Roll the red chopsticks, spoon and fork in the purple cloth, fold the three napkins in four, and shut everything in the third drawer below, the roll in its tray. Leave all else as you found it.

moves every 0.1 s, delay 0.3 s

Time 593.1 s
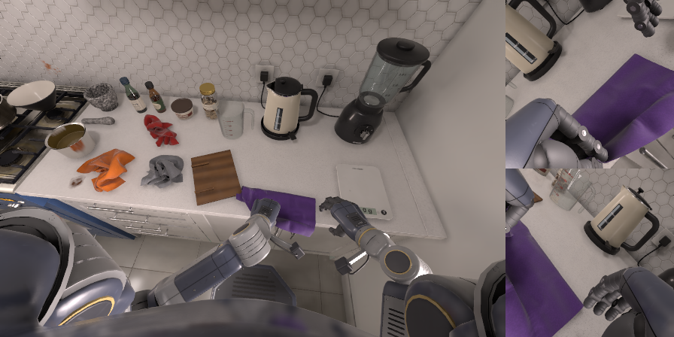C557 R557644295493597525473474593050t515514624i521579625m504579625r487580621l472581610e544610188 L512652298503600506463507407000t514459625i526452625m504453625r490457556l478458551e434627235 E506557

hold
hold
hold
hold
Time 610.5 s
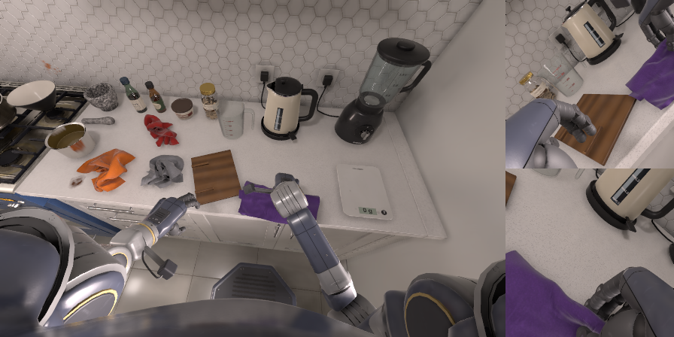C557 R521652321499600498520502598004t516539623i521559625m504557625r487555622l472556610e554629233 L451635294511597523462526411059t515490624i524416625m506416625r490460566l479461559e413580186 E506557

R501496502t500504500i500495500m500495500
Rt500505500i500494500m500495500
R501499500t500507500i500493499m500494500
Rt500505499i500492498
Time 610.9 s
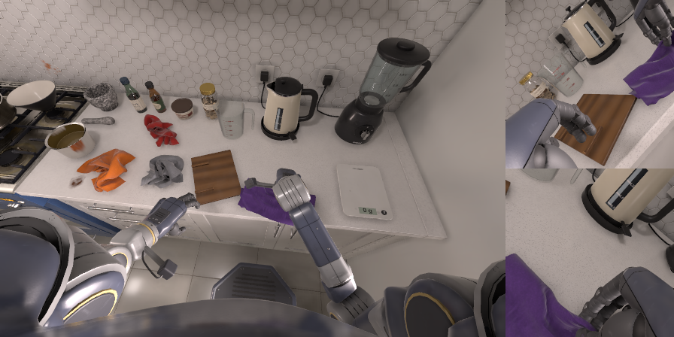C557 R522649323499600498520502598000t515539625i521556626m504553626r488548622l472550610e555629237 L451635294511597523462526411059t515490624i524416625m506416625r490460566l479461559e413580186 E506557

Rt501511497m500496498
Rt501519494i499489496m501493496
Rt502524492i498487495m501492496
hold
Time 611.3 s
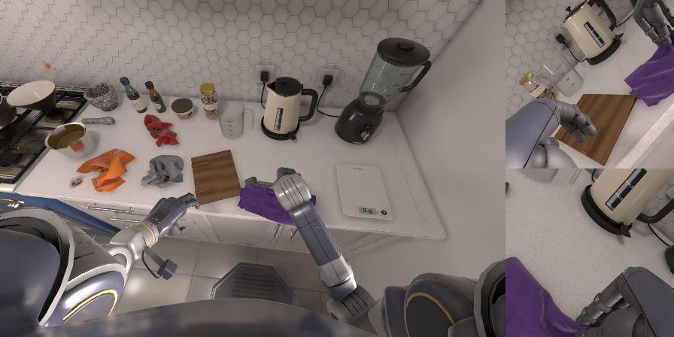C557 R522649324499600498520502598000t515537626i522552626m503550627r488547622l472549610e555629237 L451635294511597523462526411059t515490624i524416625m506416625r490460566l479461559e413580186 E506557

hold
hold
hold
R501500499
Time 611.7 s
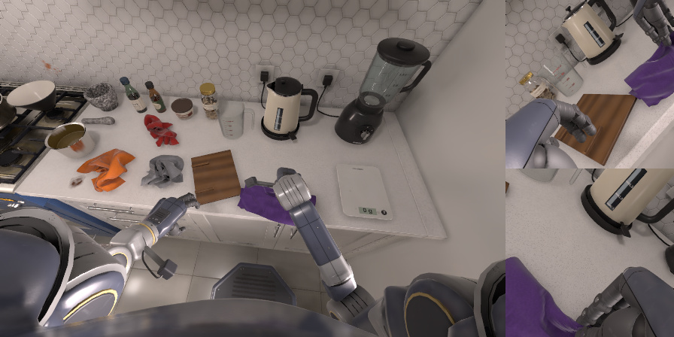C557 R522649324499600498520502598000t515539626i521552626m503550627r488547622l472549610e555629237 L451635294511597523462526411059t515490624i524416625m506416625r490460566l479461559e413580186 E506557

hold
hold
R501499499
hold
hold
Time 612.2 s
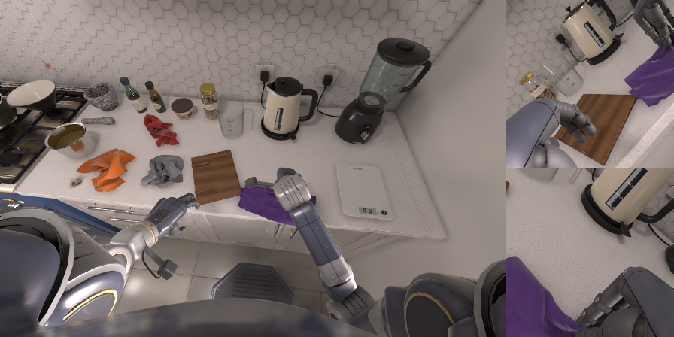C557 R522649324499600498520502598000t514539626i521552626m503550627r488547622l472549610e555629237 L451635294511597523462526411059t515490624i524416625m506416625r490460566l479461559e413580186 E506557

hold
hold
hold
hold
